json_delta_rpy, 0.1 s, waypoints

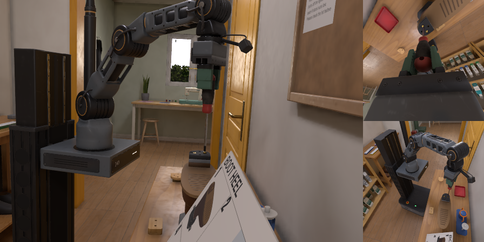R 534 -274 378, 0 -1 -100, -30 -95 1, 31. Base. Camera 637 -1035 390, -21 97 -14, 97 22 5

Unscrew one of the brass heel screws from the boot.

{"arm": {"position": {"x": 0.4, "y": 1.3, "z": 0.5}, "rotation": {"roll": 0.4, "pitch": -0.2, "yaw": -48.8}, "grip": 0.23}, "base": {"forward": 0.1, "left": 0.0, "turn_left": 0.0}}
